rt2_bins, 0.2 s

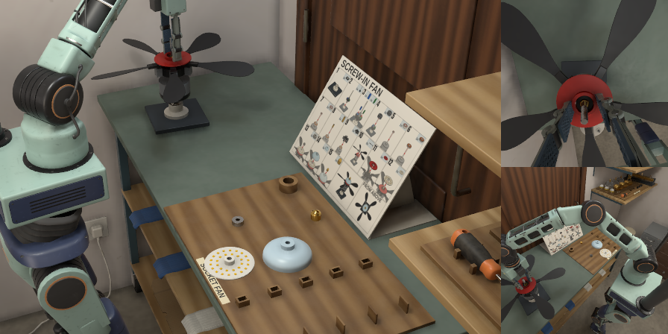R 488 413 221, 0 0 -100, 3 -100 0, 44. Base. Camera -299 -1432 1122, 41 73 -54, 87 -49 -1

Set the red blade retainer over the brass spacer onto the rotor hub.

0 128 128 124 128 128 128 191 128 128 128
